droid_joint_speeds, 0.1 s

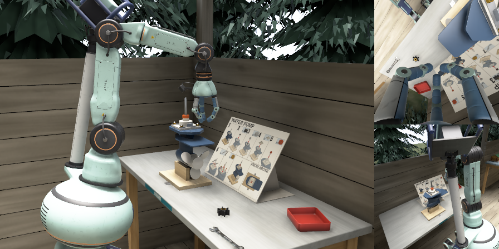R joints 25 -13 110 9 72 -41, 314 -117 1046, 5 4 -100, 97 23 5, 17, tips 0 -18 146, 14 8 146, -14 8 146. Torso joints 141. Base. Camera -430 -1376 1313, 46 87 -20, 88 -47 0

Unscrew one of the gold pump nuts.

[-0.20, -0.05, 0.10, 0.08, -0.06, 2.06, 0.86, 0.000, 0.000, 0.000, 0.000, 0.000, 0.000, 0.000, 0.000, 0.000, 0.000, 0.000, 0.000, 0.00]
